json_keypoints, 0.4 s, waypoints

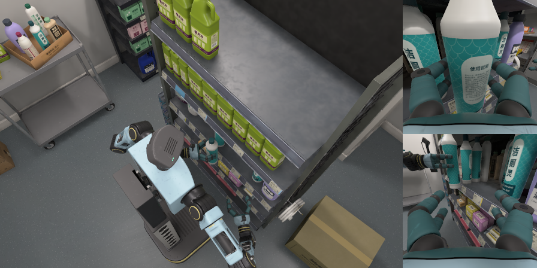R 289 -252 73, 50 87 0, 87 -50 0, 86, tips 19 -51 131, 19 51 131, -19 51 131, -19 -53 131. L 359 41 140, 84 -55 0, -55 -84 1, 55, tips 18 35 130, 19 -35 131, -19 -36 131, -19 35 131. Base. Camera -105 -503 1655, 28 39 -88, 78 -63 -3
{"right": {"points": [228.8, -355.9, 72.6, 242.8, -225.4, 72.5, 334.7, -278.4, 72.8], "thumb": [18.9, -51.1, 131.3], "index": [18.6, 51.1, 131.2], "middle": [-18.6, 51.2, 131.2], "ring": [-18.6, -53.1, 131.4]}, "left": {"points": [258.8, 106.5, 140.2, 338.6, 9.4, 140.6, 379.6, 71.7, 139.9], "thumb": [18.0, 35.4, 130.4], "index": [18.6, -35.4, 130.9], "middle": [-18.6, -35.6, 131.0], "ring": [-18.6, 35.3, 131.3]}, "base": [0.0, 0.0, 0.000]}

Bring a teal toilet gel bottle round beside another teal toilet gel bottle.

{"right": {"points": [268.0, -361.1, 67.2, 241.0, -234.6, 66.2, 336.1, -251.2, 66.2], "thumb": [18.9, -48.8, 131.3], "index": [18.6, 47.7, 131.2], "middle": [-18.6, 48.4, 131.2], "ring": [-18.6, -48.7, 131.3]}, "left": {"points": [263.5, 67.6, 140.7, 309.8, -46.6, 140.8, 355.8, -14.1, 140.6], "thumb": [18.2, 11.8, 124.4], "index": [18.6, -2.3, 121.4], "middle": [-18.6, -2.8, 121.4], "ring": [-18.6, 2.1, 121.6]}, "base": [0.0, -0.1, 0.000]}
